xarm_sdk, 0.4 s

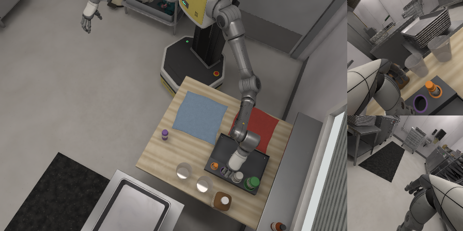R 604 -339 211, 0 0 -100, 96 27 0, 104, tips 9 -10 133, 25 112 135, 6 113 135, -11 113 131. L 495 832 133, 7 4 -100, -93 -37 -8, 66, tips 12 -8 134, 25 -90 136, 7 -90 136, -11 -89 131. Base. Camera 941 833 1578, -25 -27 -93, -80 60 4
right.set_servo_cartesian([604.0, -339.5, 210.7, 179.9, 0.0, 105.6])
right.set_gripper_position(850)
right.move_thumb(8.7, -10.1, 133.0)
right.move_index(24.9, 112.4, 134.9)
right.move_middle(6.5, 112.8, 135.3)
right.move_ring(-11.4, 113.2, 131.3)
left.set_servo_cartesian([495.3, 831.9, 133.5, -175.4, 0.6, -68.4])
left.set_gripper_position(545)
left.move_thumb(11.6, -7.8, 134.0)
left.move_index(25.5, -90.4, 136.1)
left.move_middle(6.6, -90.4, 135.6)
left.move_ring(-11.1, -88.6, 131.4)
base.move(0.0, 0.0, 0.0)

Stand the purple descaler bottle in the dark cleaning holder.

right.set_servo_cartesian([603.9, -339.5, 210.8, 179.9, -0.1, 105.6])
right.move_thumb(8.8, -9.9, 133.1)
right.move_index(24.9, 112.2, 134.9)
right.move_middle(6.5, 112.7, 135.4)
right.move_ring(-11.4, 113.0, 131.4)
left.set_servo_cartesian([532.0, 736.6, 140.0, -175.8, -0.2, -75.7])
left.set_gripper_position(523)
left.move_thumb(11.6, -10.5, 133.9)
left.move_index(24.5, -90.8, 135.2)
left.move_middle(6.6, -91.2, 135.7)
left.move_ring(-11.1, -91.0, 131.5)
